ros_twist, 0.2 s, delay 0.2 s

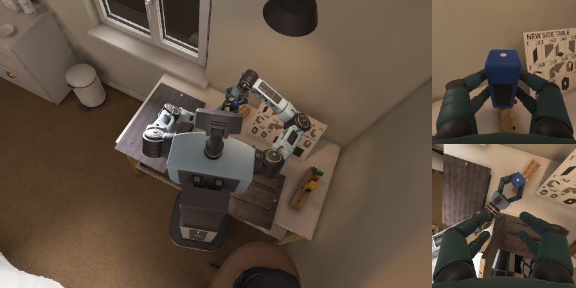R 482 -67 1202, 13 17 -98, 2 -99 -17, 50, tips 18 -33 131, 19 33 131, -19 33 131, -19 -34 131. L 578 -83 967, 72 -64 -26, -67 -75 0, 34, tips 19 24 130, 19 -26 131, -19 -27 131, -19 24 131. Base. Camera -350 6 2448, 41 -1 -91, 15 -98 8

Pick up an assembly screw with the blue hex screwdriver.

right_twist: {linear: {x: 0.000, y: 0.000, z: 0.000}, angular: {x: 0.00, y: 0.00, z: 0.00}}
right_gripper: {position: 0.050}
right_thumb: {thumb_x: 0.000, thumb_y: 0.000, thumb_z: 0.000}
right_index: {index_x: 0.000, index_y: 0.000, index_z: 0.000}
right_middle: {middle_x: 0.000, middle_y: 0.000, middle_z: 0.000}
right_ring: {ring_x: 0.000, ring_y: 0.000, ring_z: 0.000}
left_twist: {linear: {x: -0.002, y: 0.007, z: 0.005}, angular: {x: 0.00, y: 0.00, z: 0.00}}
left_gripper: {position: 0.019}
left_thumb: {thumb_x: 0.000, thumb_y: 0.000, thumb_z: 0.000}
left_index: {index_x: 0.000, index_y: 0.000, index_z: 0.000}
left_middle: {middle_x: 0.000, middle_y: 0.000, middle_z: 0.000}
left_ring: {ring_x: 0.000, ring_y: 0.000, ring_z: 0.000}
cmd_vel: {linear: {x: 0.000, y: 0.000}, angular: {z: 0.00}}
